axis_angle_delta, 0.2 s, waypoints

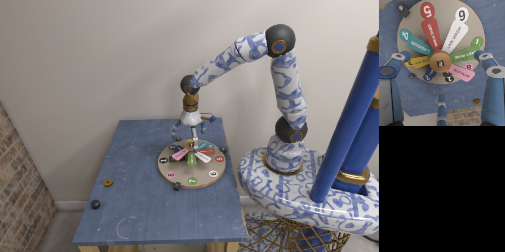R 441 44 141, 1 0 -100, 46 89 1, 133, tips 0 -73 147, 65 37 147, -65 38 147. Base. Camera 173 814 784, 27 -77 -58, -95 -32 -2

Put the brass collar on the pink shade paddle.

position: 2.3 1.9 0.5; rotation: 0.03 -0.27 -0.96 6.6; gripper: 11.7; thumb: 0.0 0.7 -0.1; index: -0.9 -0.5 -0.1; middle: 0.9 -0.5 -0.1
base: 0.0 0.0 0.0
